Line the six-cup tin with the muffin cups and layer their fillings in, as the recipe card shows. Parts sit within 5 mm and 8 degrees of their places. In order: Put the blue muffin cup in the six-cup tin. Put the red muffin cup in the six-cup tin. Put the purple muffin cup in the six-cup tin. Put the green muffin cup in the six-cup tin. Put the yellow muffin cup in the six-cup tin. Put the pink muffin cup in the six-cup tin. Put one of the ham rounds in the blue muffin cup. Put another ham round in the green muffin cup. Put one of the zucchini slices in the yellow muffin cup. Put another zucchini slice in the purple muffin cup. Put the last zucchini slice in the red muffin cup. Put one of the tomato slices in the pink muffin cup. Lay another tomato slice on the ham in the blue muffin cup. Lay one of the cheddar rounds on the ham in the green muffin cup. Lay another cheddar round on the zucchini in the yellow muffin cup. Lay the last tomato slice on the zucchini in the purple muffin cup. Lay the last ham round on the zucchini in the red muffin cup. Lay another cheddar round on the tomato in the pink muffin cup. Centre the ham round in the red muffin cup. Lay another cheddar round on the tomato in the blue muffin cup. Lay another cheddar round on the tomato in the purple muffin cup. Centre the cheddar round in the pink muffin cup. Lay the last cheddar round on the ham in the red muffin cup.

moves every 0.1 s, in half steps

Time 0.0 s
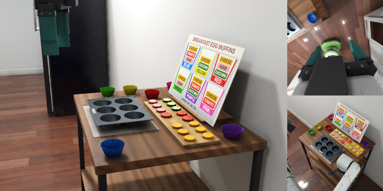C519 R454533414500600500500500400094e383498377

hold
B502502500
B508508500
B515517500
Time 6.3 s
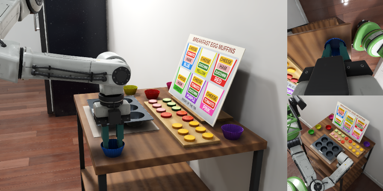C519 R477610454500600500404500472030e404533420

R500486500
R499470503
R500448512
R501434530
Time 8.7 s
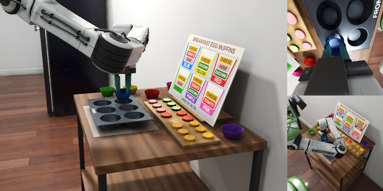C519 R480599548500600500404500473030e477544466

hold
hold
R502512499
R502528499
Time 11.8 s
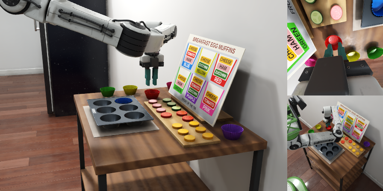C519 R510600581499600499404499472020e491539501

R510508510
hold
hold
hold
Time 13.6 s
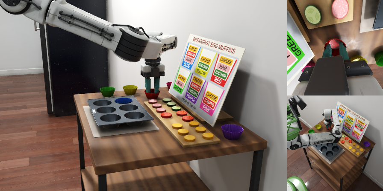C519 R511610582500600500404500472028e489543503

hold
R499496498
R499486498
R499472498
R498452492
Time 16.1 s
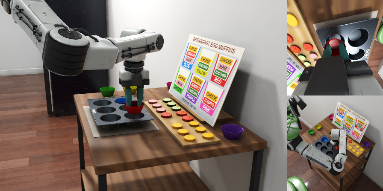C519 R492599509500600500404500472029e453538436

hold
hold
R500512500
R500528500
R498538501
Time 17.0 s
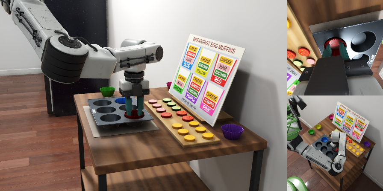C519 R492608509500600500404500472029e451542437

hold
hold
R500498500500500500490
hold
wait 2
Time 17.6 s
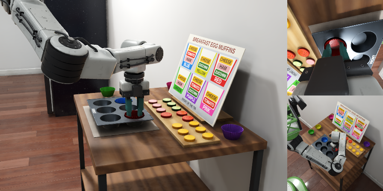C519 R492609509500600500404500472029e451543437

hold
hold
hold
R500488500
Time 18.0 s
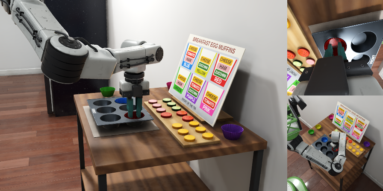C519 R492609509500600500404500472019e451543437

R502474499
R513458495501498497500
R531448489501496497500
R557456479502492496500e512474498
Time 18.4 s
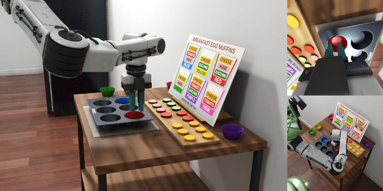C519 R495601508501600500404501471019e453538436

R581472472502490495500
R593488465502490492500
R596496466502490492500
R595498464503490494500
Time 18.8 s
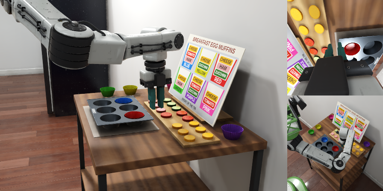C519 R514597501506600502407506464019e457533437

R595500464503488494500
R595500464502490492500e524498518
R596500466502490492500e526500522
R594500467502490492500e531498526
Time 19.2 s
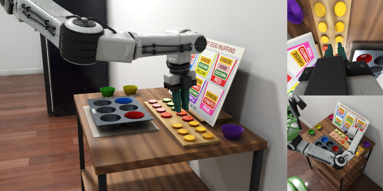C519 R534597494510599505410511457019e463532441

R595500464502488492500
R596500466503490494500
R596500466503490494500
R592500468
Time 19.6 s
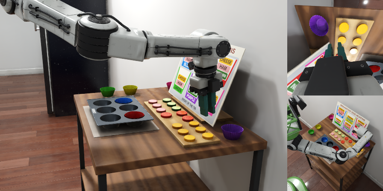C519 R554597487513599508414516451019e471531449

R585502468500496496500
R575506474
R559510478
R537512488
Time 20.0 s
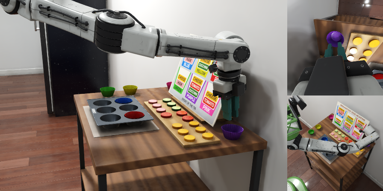C519 R570598481514599509416517449019e481529462

R519512494
R507508496
hold
hold
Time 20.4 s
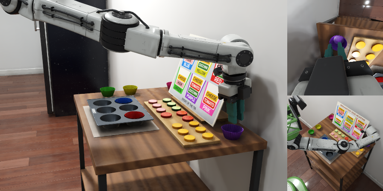C519 R573600480515598509416517449019e483529465

hold
hold
R495498503497500506500
R490498506494500510500
R490500506494500510500
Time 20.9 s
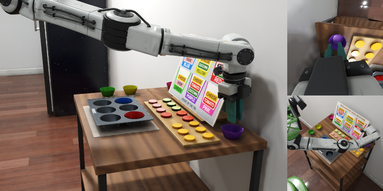C519 R572600481511599507415513449019e484528467

R492504502495502507500
hold
R498500501499500503500
hold
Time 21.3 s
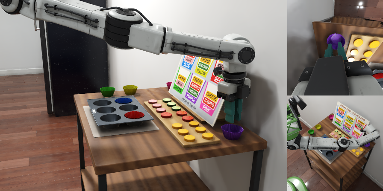C519 R571601481508600504414509449019e485528469

hold
hold
R500514500
R500528500
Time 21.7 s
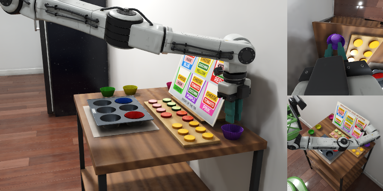C519 R571601481507600505414509449019e486528470

R498538501
R498538501
R500530500
R500518500499500498513
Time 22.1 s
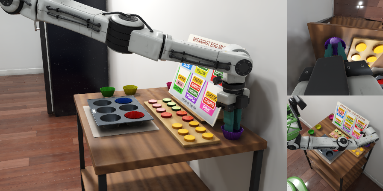C519 R571609481507600505414508449019e486532473

R500508500
hold
hold
hold
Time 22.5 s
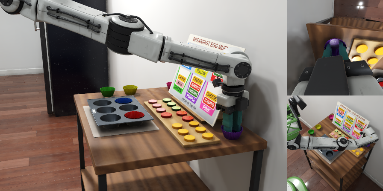C519 R571610481508600504414509449027e486532473

hold
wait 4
R500496500
R500486500
R498472501
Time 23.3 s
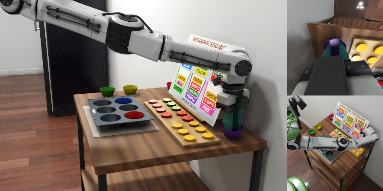C519 R571608481508600504414509449028e486532473

R492452502
R480438505
R457440513
R431456521
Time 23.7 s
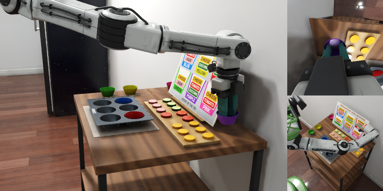C519 R566598482508600504415509449028e482527462

R414474526e445506423
R408488532
R404496534501502502500
R402500535502504503500
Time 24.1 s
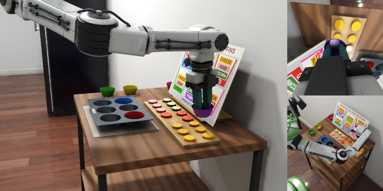C519 R545594489508600504414509450028e470528447

R402502535502506503500
R403502536499506503500
R406500537499506503500
R406500537501506502500e464516477
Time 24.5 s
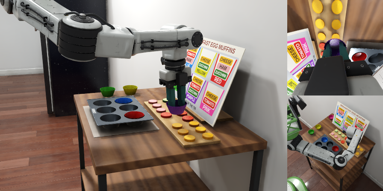C519 R525594496508600503412508453028e461530439

R405500540501506502500e466520480
R407500539499506503500
R407500539499506503500
R407500539499506503500
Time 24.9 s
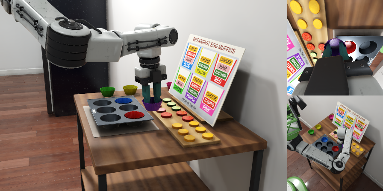C519 R505595504507600502410507458028e455533435

R406500542501506502500e482520496
R409500542501506502500
R409500542499506503500
R409500542499506503500
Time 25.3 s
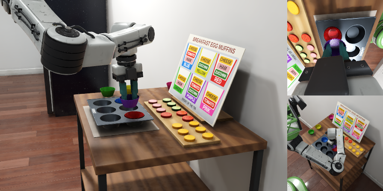C519 R488595512507600502408507461028e452537435

R414502542e501528513
R417504540501504502500
R430510535
R446514526
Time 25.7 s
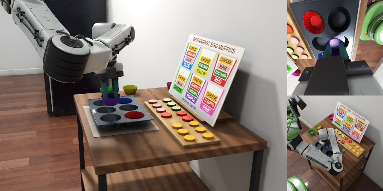C519 R469596521506600502407506464028e452542438

R466516517
R483516510
R493510504
hold
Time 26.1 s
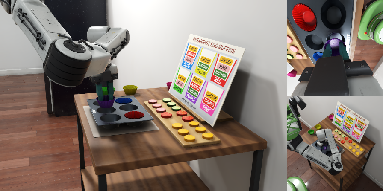C519 R466599523506600502407506464028e453545440

hold
R500508500
R502518499498502501500
R502528499
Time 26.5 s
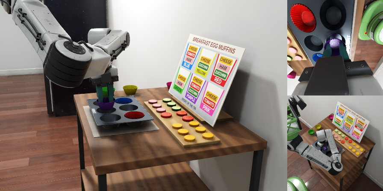C519 R466602523505600501407505465028e452546440

R500536500500500500500e487518501
R499534498e483518498
R499526498
R500518500
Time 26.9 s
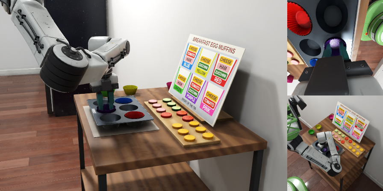C519 R466608523505600502407505464028e450549440

R501512502
hold
hold
R499498498500500500490
hold
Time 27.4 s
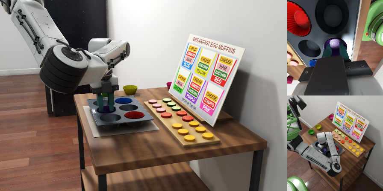C519 R466609523505600502407506464028e450549440

R500500500
hold
hold
hold
R500498500
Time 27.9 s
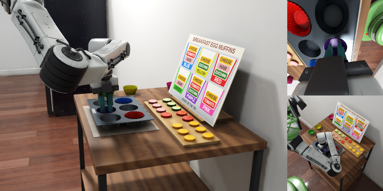C519 R466609523505600502407506464018e450549440

R500488500
R498474501
R497460511
R499452526
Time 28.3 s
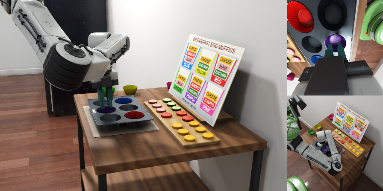C519 R466604524505600502407506464018e452548441

R498458554499502503500e566498552
R494472579499504503500e589498580
R493486594499504503500e599492598
R493494596499504503500e592490604
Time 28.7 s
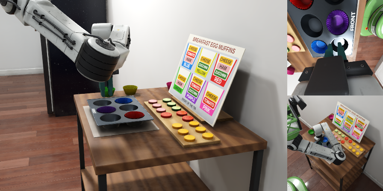C519 R465598538504600501406504466018e469547456

R493498596499504503500
R494500598500504500500e561498608
R493500596501504502500e555488609
R493500596499504503500
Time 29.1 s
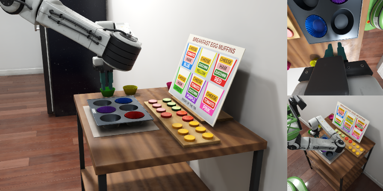C519 R463598562502600500405502469018e483545479

R494500595499504503500
R494500595
R493500594501504502500
R492504587
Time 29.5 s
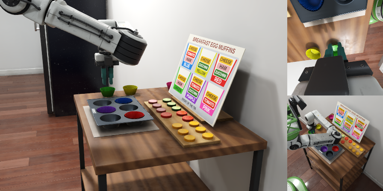C519 R462598579500600499404500472018e488546502

R495508572
R497510555e495510551
R498512533
R498512517
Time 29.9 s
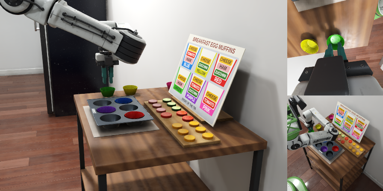C519 R461600592500600500404500472018e487547514

hold
R501502502
hold
hold
hold
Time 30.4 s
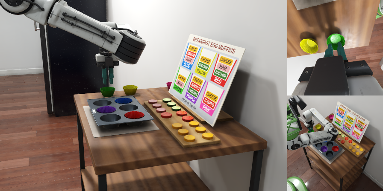C519 R461601592500600500404500472018e487548514

R499512498
R496524498
R496534498
R497536499
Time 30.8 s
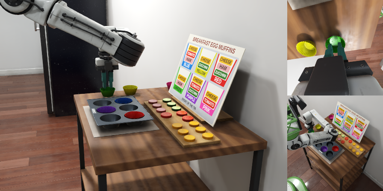C519 R460607592500600500404500472018e486550514

R499528498
R500516500500502500514
R500508500
R500502500500500500500
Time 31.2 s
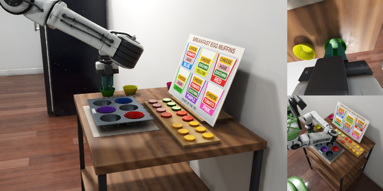C519 R461610592500600500404500473018e485551513

hold
hold
hold
hold
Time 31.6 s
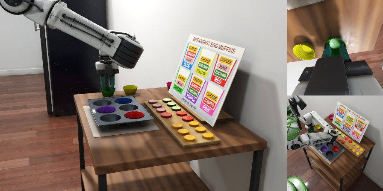C519 R461610592500600500404500473030e485551513

R498488501
R499474498
R500452491
R501438481
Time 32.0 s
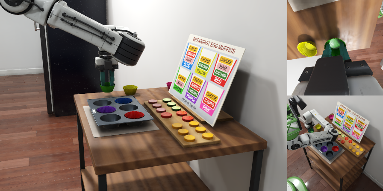C519 R461605591500600500404500473030e486549513

R499442454e510482460
R499456425e512472431
R498474404e511462411
R499488397e502470398
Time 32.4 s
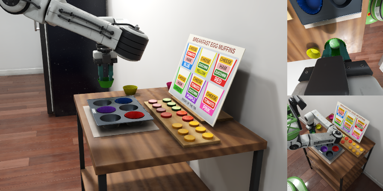C519 R460595575500600500404500473030e489542500

R497498394
R498500395
R499502402
R499506409
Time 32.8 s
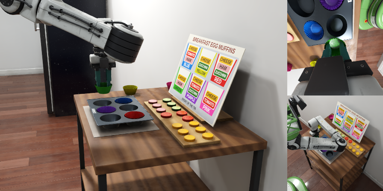C519 R460595553500600500404500473030e485539477

R499512425e461494416
R499516445e466500436
R500516468
R500514484
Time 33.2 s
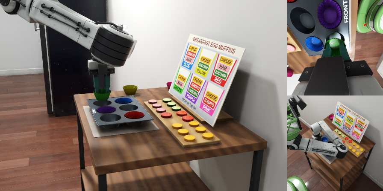C519 R460598543500600500404500473030e478538462

hold
hold
R500500500
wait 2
R500514500
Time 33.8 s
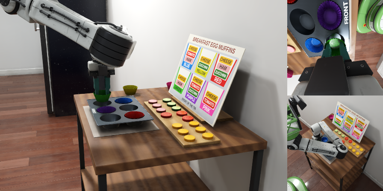C519 R460599542500600500404500473030e477539462

R500528500
R500538500
R498538501
R498530501
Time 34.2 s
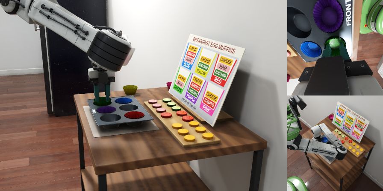C519 R460607543500600500404500473030e476541462

R500520500
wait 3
R500500500500500500490
hold
hold
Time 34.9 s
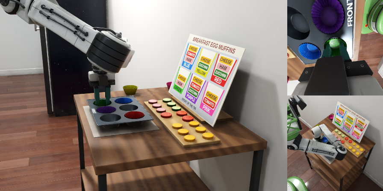C519 R460609543500600500404500473030e476543462

hold
hold
hold
R500492500
